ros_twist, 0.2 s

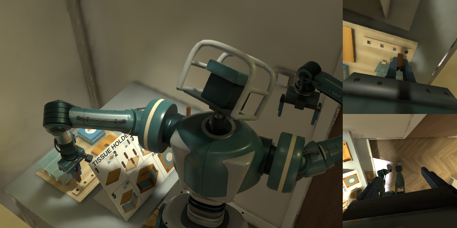R 360 -209 1132, 0 0 -100, 0 -100 0, 110. L -21 575 864, 0 0 -100, -99 15 0, 15. Base. Camera -733 -196 2117, 66 30 -69, 39 -92 -3

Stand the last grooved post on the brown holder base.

right_twist: {linear: {x: 0.000, y: 0.000, z: 0.000}, angular: {x: 0.00, y: 0.00, z: 0.00}}
right_gripper: {position: 0.110}
left_twist: {linear: {x: 0.219, y: -0.004, z: 0.029}, angular: {x: 0.01, y: 0.00, z: 0.27}}
left_gripper: {position: 0.000}
cmd_vel: {linear: {x: 0.000, y: 0.000}, angular: {z: 0.00}}
